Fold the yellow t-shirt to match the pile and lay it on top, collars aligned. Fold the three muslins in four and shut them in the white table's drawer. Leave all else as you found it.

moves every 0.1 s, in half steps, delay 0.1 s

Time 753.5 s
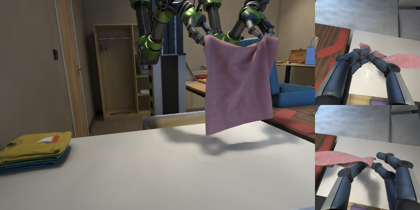C514 R541491425526571435409495458001t500500644i512529647m488506647e485502520 L598491440517574435404498473000t500506644i512495646m488498647e588500549

hold
hold
hold
hold
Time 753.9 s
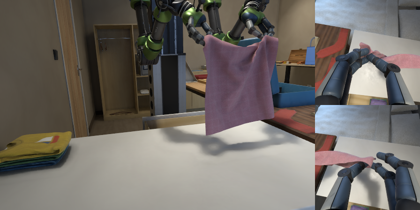C514 R541491425526571435409495458001t500500644i512529647m488506647e485502520 L598491440517574435404498473000t500506644i512495646m488498647e588500549

hold
hold
hold
hold
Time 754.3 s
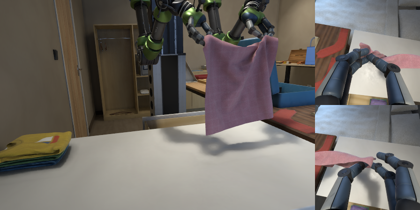C514 R541491425526571435409495458001t500500644i512529647m488506647e485502520 L598491440517574435404498473000t500506644i512495646m488498647e588500549

hold
hold
hold
hold
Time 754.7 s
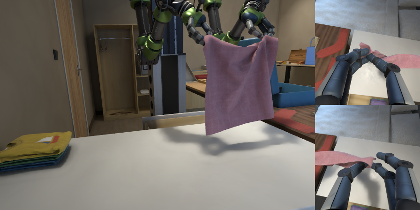C514 R541491425526571435409495458001t500500644i512529647m488506647e485502520 L598491440517574435404498473000t500506644i512495646m488498647e588500549

hold
hold
hold
hold
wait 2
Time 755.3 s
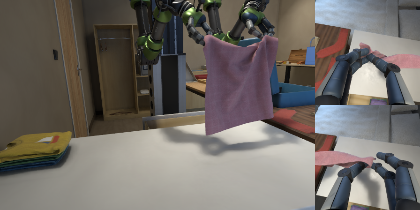C514 R541491425526571435409495458001t500500644i512529647m488506647e485502520 L598491440517574435404498473000t500506644i512495646m488498647e588500549

hold
Ri500497500
Ri500491501
Ri500484496
Ri500484495
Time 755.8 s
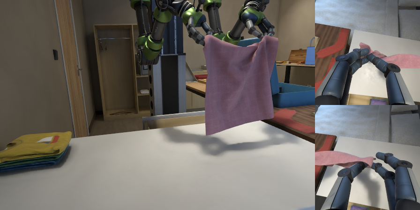C514 R541491425526571435409495458000t500500644i512526647m488506647e485502520 L598491440517574435404498473000t500506644i512495646m488498647e588500549

Ri500484494
Ri500485493
Ri500485493
Ri500485492
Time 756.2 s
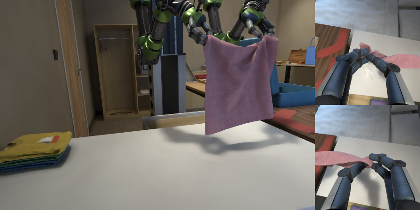C514 R541491425526571435409495458000t500500644i512511643m488506647e485502520 L598491440517574435404498473000t500506644i512495646m488498647e588500549

hold
Ri500485492
hold
hold
